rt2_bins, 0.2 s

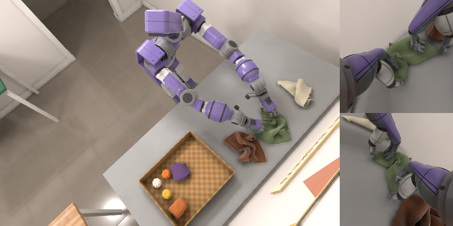R 736 -97 18, 5 3 -100, 83 55 6, 37, tips 15 21 125, 21 73 125, 4 73 125, -12 74 122. L 750 27 22, 8 -1 -100, -97 21 -8, 37, tips 15 -21 124, 21 -73 125, 4 -73 125, -13 -73 121. Base. Camera 818 -632 1311, -40 22 -89, 76 62 -19

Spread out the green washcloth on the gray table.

0 129 128 128 128 128 128 156 128 128 128 128 128 128 128 128 128 128 128 128 128 128 128 128 128 128 155 128 128 128 128 128 128 128 128 128 128 127 129 128 128 128
